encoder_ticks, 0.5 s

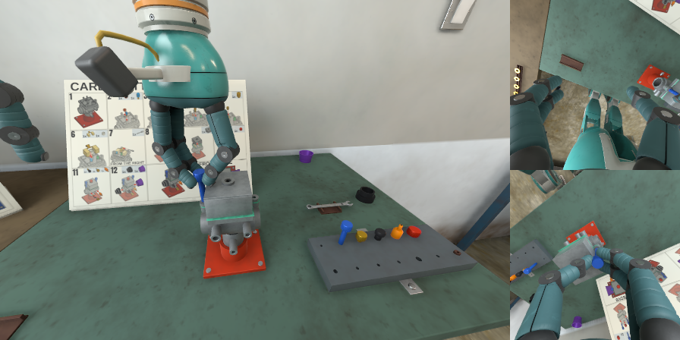R joints 94 30 -73 97 -91 89 -156, 402 27 169, 0 0 -100, 46 89 0, 3, tips 0 -10 144, 12 10 146, -12 11 146. L joints 85 79 -66 125 -81 87 -5, 369 239 221, 0 -1 -100, 35 -94 1, 95, tips 0 56 146, 12 -55 147, -12 -56 147. Torso joints 481. Base. Head -9 29. Camera 198 -14 283, 87 -13 -48, -15 -99 0
3116,2386,1217,3153,1009,3066,272,3,0,-10,144,12,10,146,-12,11,146,3017,2948,1292,3466,1127,3042,1996,95,0,56,146,12,-55,147,-12,-56,147,481,0,0,2048,1950,2374

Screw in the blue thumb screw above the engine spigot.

3112,2381,1223,3154,1002,3069,937,0,0,18,126,12,-12,134,-12,-12,134,3016,2948,1291,3466,1126,3042,1996,95,0,56,146,12,-55,147,-12,-56,147,481,0,0,2048,1952,2373
